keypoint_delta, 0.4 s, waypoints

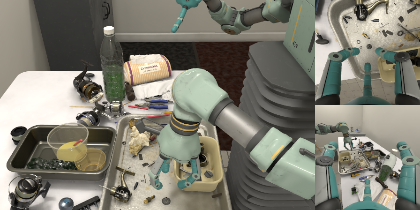R 62 316 991, -43 7 -90, -81 41 42, 142, tips 0 -82 147, 71 41 147, -71 41 147. L 24 538 459, -18 98 -5, -20 1 98, 44, tips 0 30 146, 26 -15 146, -26 -15 147. Camera 625, 0 59 81, 100 0 0

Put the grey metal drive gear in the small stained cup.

R500500500500500500500500500 L476546494544503506543504515t500500500i500500500m500500500
